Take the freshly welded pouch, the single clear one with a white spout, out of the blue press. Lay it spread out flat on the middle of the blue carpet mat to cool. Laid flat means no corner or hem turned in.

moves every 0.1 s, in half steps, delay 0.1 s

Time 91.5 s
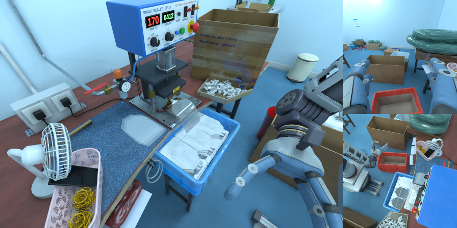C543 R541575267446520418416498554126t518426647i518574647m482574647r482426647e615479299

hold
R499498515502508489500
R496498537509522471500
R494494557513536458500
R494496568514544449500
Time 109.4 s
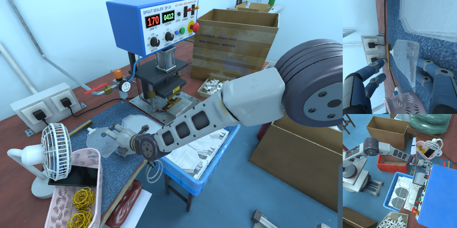C543 R441627346424547545541588476066t518459646i518541647m482541647r482459646e556533303

R553492469
R558482465497500497500
R562470464496500493500
R562452466494500489500
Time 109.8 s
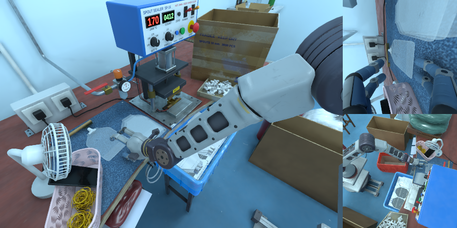C543 R453624338425549544542587475066t518459646i518541647m482541647r482459646e563520298

R559440467494500487500
R550428472493500486500
R541428478490500484500
R532434483490500484500
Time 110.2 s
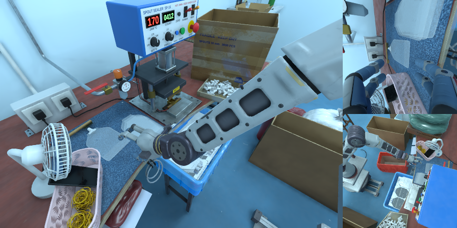C543 R465611332429557542549582471066t518459646i518541647m482541647r482459646e575504294

R523444488493500486500
R514462493494500489500
R509476495496500493500
R504490499
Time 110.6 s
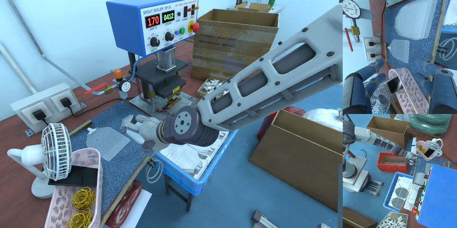C543 R470601329434565538556576467066t518459646i518541647m482541647r482459646e582498293

hold
hold
hold
hold
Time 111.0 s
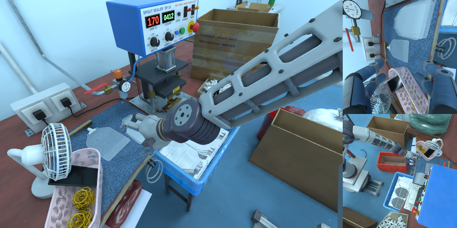C543 R470600329435566538556575467066t518459646i518541647m482541647r482459646e582497293

hold
hold
hold
hold
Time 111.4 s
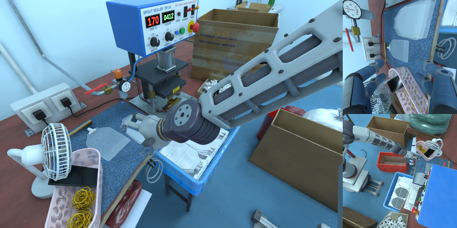C543 R470600329435566538556576467066t518459646i518541647m482541647r482459646e582497293

hold
hold
hold
hold
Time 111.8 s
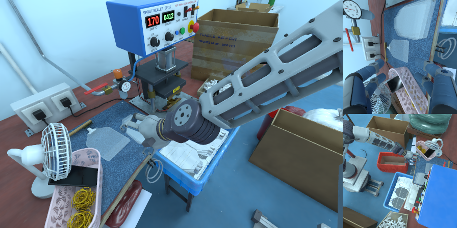C543 R470600329435566538556576467066t518459646i518541647m482541647r482459646e582497293

done
